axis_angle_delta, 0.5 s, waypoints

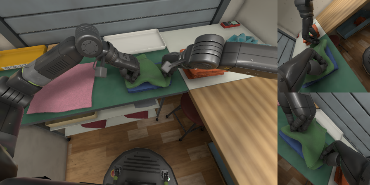R 488 -81 848, 0 -1 -100, 88 47 0, 0, tips 13 60 117, 21 48 123, 5 40 121, -12 47 122, -28 49 110. L 445 71 852, 0 0 -100, -32 95 0, 0, tips 14 -47 122, 22 -50 126, 7 -51 125, -12 -47 122, -28 -49 109. Base. Head 5 50. Camera 142 7 1258, 52 5 -86, 8 -100 -1

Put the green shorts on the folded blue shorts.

right position: -0.5 0.3 2.2; rotation: 0.24 -0.48 -0.85 5.2; gripper: 3.7; thumb: 0.2 -4.0 0.7; index: 0.2 2.6 0.2; middle: -0.2 3.3 0.4; ring: 0.0 2.7 0.0; little: -0.1 2.7 0.0
left position: 0.0 0.0 -0.1; rotation: 0.95 -0.12 0.28 0.1; thumb: 0.7 -3.5 -2.3; index: -0.3 2.6 -1.4; middle: -0.2 1.1 -0.6
base: 0.0 0.0 0.0
head: 0.1 0.0
